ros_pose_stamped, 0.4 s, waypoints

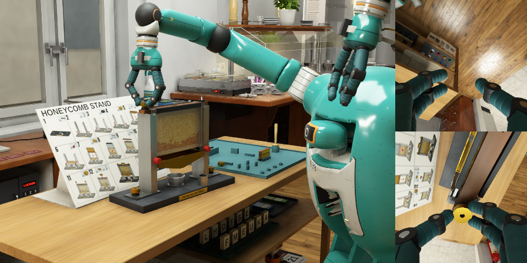R 557 -279 291, 10 10 -99, -74 67 -1, 18, tips 0 -18 145, 12 17 146, -12 17 147. L 377 324 365, 26 -10 -96, 44 90 3, 38, tips 0 28 146, 12 -27 147, -12 -27 147. Base. Camera 1004 1061 480, -41 -89 -19, -91 41 0
right_pose: {position: {x: 0.5572, y: -0.2791, z: 0.2909}, orientation: {x: -0.404, y: 0.912, z: 0.024, w: 0.065}}
right_gripper: {position: 0.0181}
right_thumb: {thumb_x: 0.0000, thumb_y: -0.0183, thumb_z: 0.1447}
right_index: {index_x: 0.0115, index_y: 0.0174, index_z: 0.1461}
right_middle: {middle_x: -0.0115, middle_y: 0.0165, middle_z: 0.1466}
left_pose: {position: {x: 0.3766, y: 0.3243, z: 0.3653}, orientation: {x: 0.226, y: 0.964, z: -0.018, w: 0.138}}
left_gripper: {position: 0.0379}
left_thumb: {thumb_x: 0.0000, thumb_y: 0.0283, thumb_z: 0.1457}
left_index: {index_x: 0.0115, index_y: -0.0268, index_z: 0.1465}
left_middle: {middle_x: -0.0115, middle_y: -0.0266, middle_z: 0.1467}
base: {forward: 0.0000, left: 0.0000, turn_left: 0.000}

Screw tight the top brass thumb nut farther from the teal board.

right_pose: {position: {x: 0.5543, y: -0.2802, z: 0.2907}, orientation: {x: 0.044, y: 0.997, z: 0.050, w: 0.043}}
right_gripper: {position: 0.0032}
right_thumb: {thumb_x: 0.0000, thumb_y: -0.0109, thumb_z: 0.1426}
right_index: {index_x: 0.0115, index_y: 0.0109, index_z: 0.1447}
right_middle: {middle_x: -0.0115, middle_y: 0.0092, middle_z: 0.1440}
left_pose: {position: {x: 0.3763, y: 0.3239, z: 0.3647}, orientation: {x: 0.226, y: 0.964, z: -0.018, w: 0.137}}
left_gripper: {position: 0.0380}
left_thumb: {thumb_x: 0.0000, thumb_y: 0.0284, thumb_z: 0.1457}
left_index: {index_x: 0.0115, index_y: -0.0269, index_z: 0.1464}
left_middle: {middle_x: -0.0115, middle_y: -0.0266, middle_z: 0.1469}
